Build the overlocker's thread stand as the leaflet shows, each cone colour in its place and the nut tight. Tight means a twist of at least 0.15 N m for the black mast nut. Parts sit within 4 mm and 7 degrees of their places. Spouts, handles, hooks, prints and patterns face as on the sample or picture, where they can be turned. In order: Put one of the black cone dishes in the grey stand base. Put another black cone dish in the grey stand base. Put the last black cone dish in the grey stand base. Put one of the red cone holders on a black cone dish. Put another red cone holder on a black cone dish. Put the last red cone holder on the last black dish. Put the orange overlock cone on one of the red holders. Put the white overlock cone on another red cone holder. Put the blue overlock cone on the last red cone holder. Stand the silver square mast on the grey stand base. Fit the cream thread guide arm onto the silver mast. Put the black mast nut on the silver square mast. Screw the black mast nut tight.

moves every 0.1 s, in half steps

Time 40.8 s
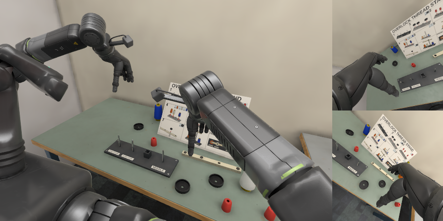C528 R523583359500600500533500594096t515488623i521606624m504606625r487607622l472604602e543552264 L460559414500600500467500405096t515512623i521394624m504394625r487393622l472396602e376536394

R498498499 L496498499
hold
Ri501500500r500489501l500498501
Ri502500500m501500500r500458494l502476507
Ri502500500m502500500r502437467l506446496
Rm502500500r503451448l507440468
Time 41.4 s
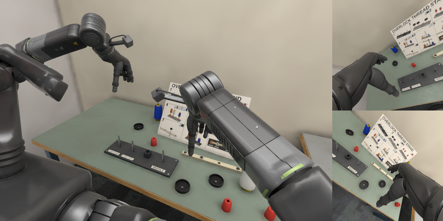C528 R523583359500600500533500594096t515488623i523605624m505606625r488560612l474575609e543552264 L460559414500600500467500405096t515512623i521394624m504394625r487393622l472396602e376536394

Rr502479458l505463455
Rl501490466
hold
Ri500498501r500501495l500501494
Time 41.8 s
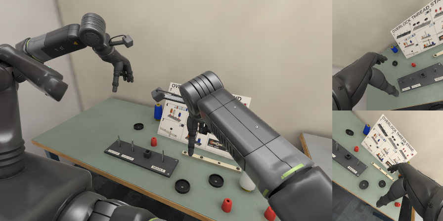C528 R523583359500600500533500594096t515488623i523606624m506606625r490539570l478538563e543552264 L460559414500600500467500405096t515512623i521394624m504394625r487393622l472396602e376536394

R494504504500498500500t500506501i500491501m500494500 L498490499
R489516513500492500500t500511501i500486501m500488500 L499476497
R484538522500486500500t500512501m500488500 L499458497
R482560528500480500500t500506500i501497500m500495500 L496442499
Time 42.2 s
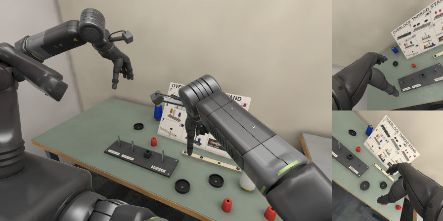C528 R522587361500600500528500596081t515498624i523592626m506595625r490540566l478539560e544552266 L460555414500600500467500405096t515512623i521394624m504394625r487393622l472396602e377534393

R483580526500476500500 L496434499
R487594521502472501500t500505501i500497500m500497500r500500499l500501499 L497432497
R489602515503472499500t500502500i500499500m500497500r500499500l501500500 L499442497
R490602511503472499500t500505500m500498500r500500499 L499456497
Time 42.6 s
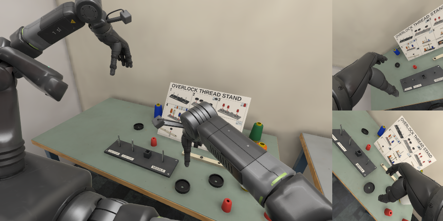C528 R520605366500600500510500600074t515503625i524590626m506592625r490540566l479539559e549561270 L460542414500600500467500405096t515512623i521394624m504394625r487393622l472396602e381530388

R491602508500472500500t500509500i500498500m500496500r500500498l500500498 L496472499
R494600506500472500500t500499500i500500499m500499500r500501500l500501500
R495590503500474500500i500501500r500500501l500500501
R497572501500480500500
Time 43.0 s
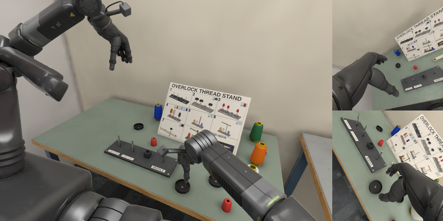C528 R518626367500600500490500599071t515505625i524591625m506590625r490540566l479539559e554575272 L460539414500600500467500405096t515512623i521394624m504394625r487393622l472396602e382529387

R497550501503486499500
R498534499501490498500e503510499
R496518499500494500500e500490500
R498508499500496500500e499482504
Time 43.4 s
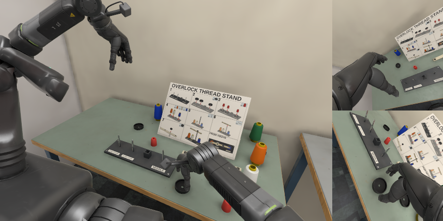C528 R518635368500600500482500598073t515503625i524592626m506591625r490540566l479539560e554579272 L460539414500600500467500405096t515512623i521394624m504394625r487393622l472396602e382529387

R498504499e499488504
hold
hold
hold
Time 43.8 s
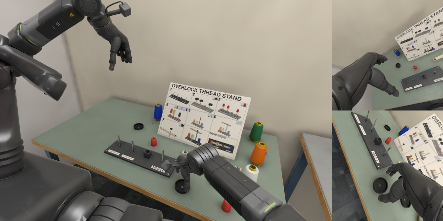C528 R518636367500600500481500598073t515503625i524592626m506591625r490540566l479539560e554577273 L460539414500600500467500405096t515512623i521394624m504394625r487393622l472396602e382529387

hold
R498496499
hold
L495496496
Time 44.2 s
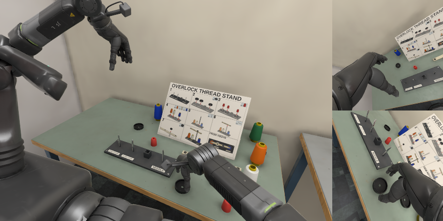C528 R518636368500600500481500598073t515503625i524592626m506591625r490540566l479539560e554577272 L460539414500600500467500405096t515512623i521394624m504394625r487393622l472396602e382529387

L495494496
L494494498
hold
hold
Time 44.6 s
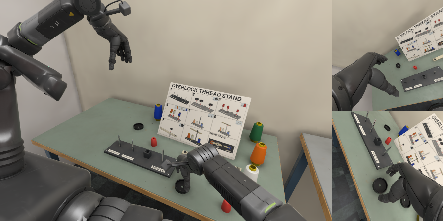C528 R518636368500600500481500598073t515503625i524592626m506591625r490540566l479539560e554577272 L460538414500600500467500405096t515512623i521394624m504394625r487393622l472396602e382528387

R498510499
R498522499t500502500i500498500m500497500
R498532499t500504500i500496500m500495500
R498534499m500495500
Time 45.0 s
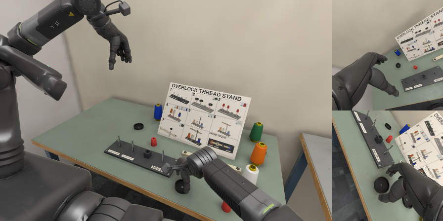C528 R519640368500600500481500598069t515505625i524590626m506588625r490540566l479539560e554578273 L460538414500600500467500405096t515512623i521394624m504394625r487393622l472396602e382528387

R498530499t500504500i500496500m500495500
R498522499t500504500i500496500m500495500e501502509
R496510499t500504500i500496500m500495500e501504504
R496502499500502500500t500504500i500496500m500495500e500504500
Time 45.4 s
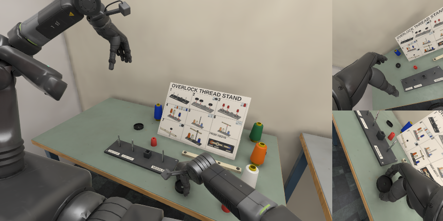C528 R518645368500600500481500598060t515509625i524585626m506582625r490540566l479539560e555578275 L460538414500600500467500405096t515512623i521394624m504394625r487393622l472396602e382528387

Rt500504500i500496500m500495500
R498500499t500499500i500495500m500498500
Ri500495500m501500500
Ri500495500m500501500
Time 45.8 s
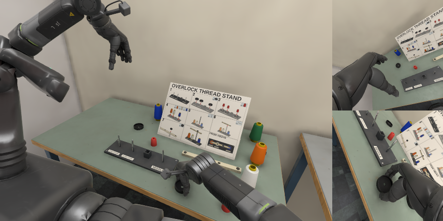C528 R518645368500600500482500598057t515508625i524581626m506580625r490540566l479539560e555578275 L460538414500600500467500405096t515512623i521394624m504394625r487393622l472396602e382529386

Ri500495500
R499492496i500499500m500499500
R499478496t501506500i499498500m500497500r500500499l500500499
R499454497t501513499i499495499m500494499r500500497l501500497e497502489
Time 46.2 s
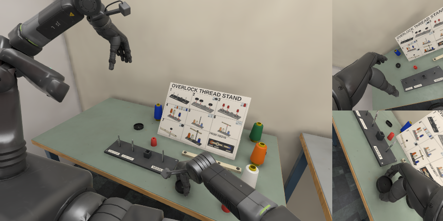C528 R519643368500600500482500598057t515508625i524579626m506580625r490540566l479539560e554579274 L460539414500600500467500405096t515512623i521394624m504394625r487393622l472396602e382529386

R496432499t501516499i499493499m500493499e497492489
R496412499r500500497l501501497e495476490
R499402497t500515499i500491499m500491498r500500497l501500497e492462491
R500394500r500500497l500500498e490450492
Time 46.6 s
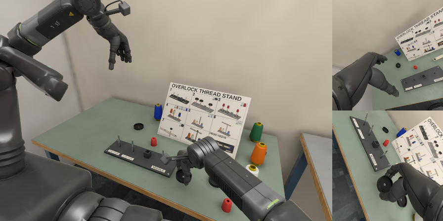C528 R518627368500600500482500598054t515510624i524578625m506579625r490540562l479539556e553574272 L460538414500600500467500405096t515512623i521394624m504394625r487393622l472396602e382529387

R498394499r500500497l500500498e487444496
R496400499
R496412499t501516498r500501497l500501498
R498428499
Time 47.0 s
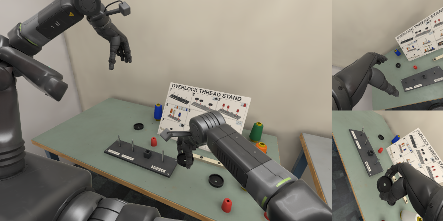C528 R518607368500600500482500598053t515510625i524578625m506579625r490540559l479540553e551563271 L460538414500600500467500405096t515512623i521394624m504394625r487393622l472396602e382529387

R498448499
R499468497r500501499l500501499
hold
R498496499
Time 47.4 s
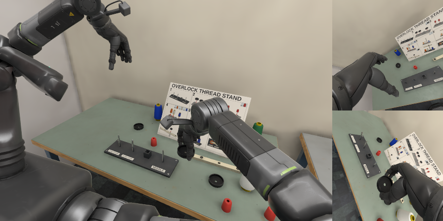C528 R518600368500600500482500598053t515510624i524578625m506579625r490541557l478541552e549560271 L460538414500600500467500405096t515512623i521394624m504394625r487393622l472396602e382529387

Rr499501499l500501499
hold
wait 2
R497496497
hold
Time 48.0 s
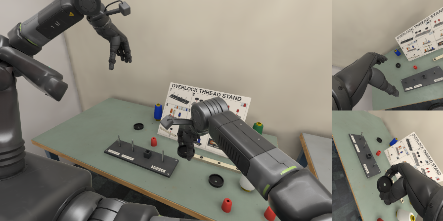C528 R518600368500600500482500598053t515510624i524578625m506579625r490542556l478542551e549560271 L460538414500600500467500405096t515512623i521394624m504394625r487393622l472396602e382529386

R496496499
hold
hold
hold
R498484499
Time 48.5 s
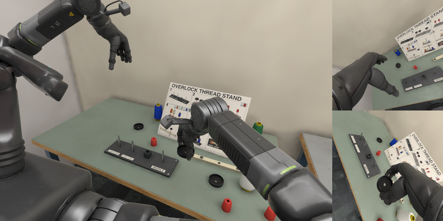C528 R518600368500600500482500598053t515510624i524578625m506579625r490542556l478542551e549559271 L460538414500600500467500405096t515512623i521394624m504394625r487393622l472396602e382529387

R496468499
R496448499
R497436497
R499432497
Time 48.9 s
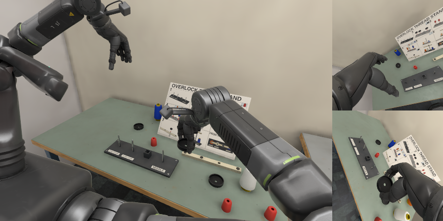C528 R518591368500600500482500598053t515510624i524578625m506579625r490542556l478542551e547555271 L460538414500600500467500405096t515512623i521394624m504394625r487393622l472396602e382529386

R498436499
R498448499
R496464499
R496480499
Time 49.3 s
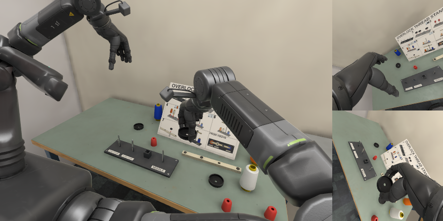C528 R518581368500600500482500598053t515510624i524578625m506579625r490542556l478542551e545550271 L460538414500600500467500405096t515512623i521394624m504394625r487393622l472396602e382529386

hold
hold
hold
R499498497
R502500494500502500500
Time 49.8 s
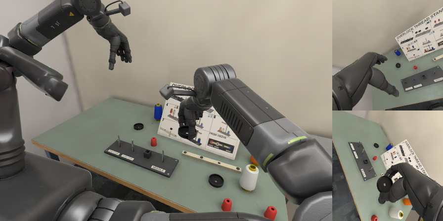C528 R518580368500600500482500598053t515510624i524578625m506579625r490542556l478542551e544549271 L460538414500600500467500405096t515512623i521394624m504394625r487393622l472396602e382529386

R510504489500506500500
R518508483500508500500
R525514476500512500500
R528520471501514498500e511544474
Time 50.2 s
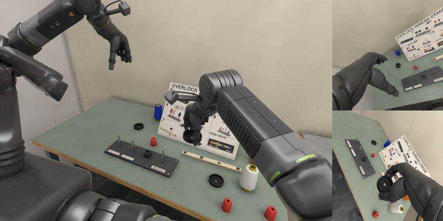C528 R523583364500600500489500599053t515510624i524578625m506579625r490542556l478542551e546554268 L460538414500600500467500405096t515512623i521394624m504394625r487393622l472396602e382529386

R529526469501516498500
R526532473500516500500
R519540479498516499500
R511544485498516499500
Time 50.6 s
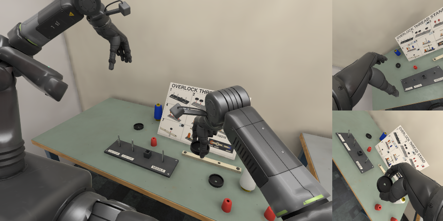C528 R528591359500600500500500600053t515510624i524578625m506579625r490542556l478542551e550568265 L460538414500600500467500405096t515512623i521394624m504394625r487393622l472396602e382529387

R502544492498512499500e524586523
R494534500500508500500e529596541
R490524505501504498500e521578545
R486518510501504498500e513546536
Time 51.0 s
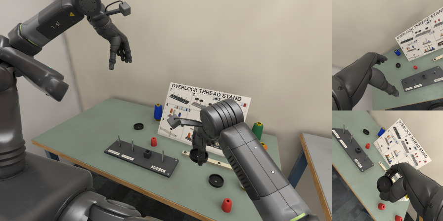C528 R528598360500600500506500600053t515510624i524578625m506579625r490542556l478542551e554585271 L460538414500600500467500405096t515512623i521394624m504394625r487393622l472396602e382529387

R479518514e510536539
R472516520e510536552
R469514525498502499500e512534559
R470506526e509522556
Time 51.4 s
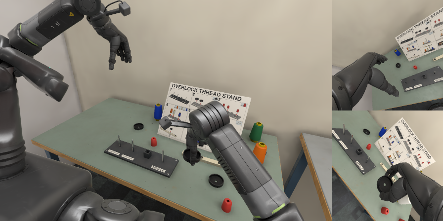C528 R522601364500600500508500600053t515510624i524578625m506579625r490542556l478542551e556592281 L460539414500600500467500405096t515512623i521394624m504394625r487393622l472396602e382529387

R472500522500500500500e505514548
R474498517t502516499i498492499r500501499e503508537
R480498510
R490496505
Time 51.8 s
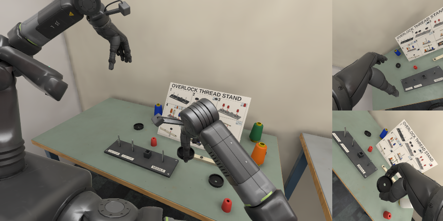C528 R518601367500600500507500600053t516510624i523578625m506578625r490543556l478542551e557594290 L460538414500600500467500405096t515512623i521394624m504394625r487393622l472396602e382528386

R495496503
hold
hold
R496498501
R484502511
